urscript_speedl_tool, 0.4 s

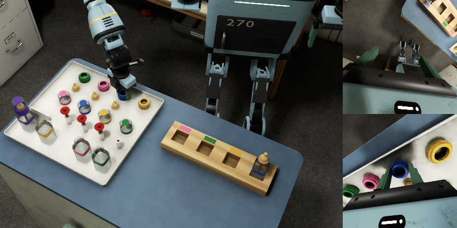R -184 1217 993, -1 100 0, 73 1 -68, 45. L 478 822 862, 0 100 0, -99 0 12, 110. Base. Camera 2019, 0 81 59, 100 0 0

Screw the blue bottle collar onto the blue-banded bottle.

speedl(in_tool([0.002, 0.029, -0.106, 0.00, 0.00, -0.13]), a=5) # right
rq_move(169) # right
speedl(in_tool([0.000, 0.000, 0.000, 0.00, 0.00, 0.00]), a=5) # left
rq_move(0) # left
set_base([0.000, 0.000, 0.000])
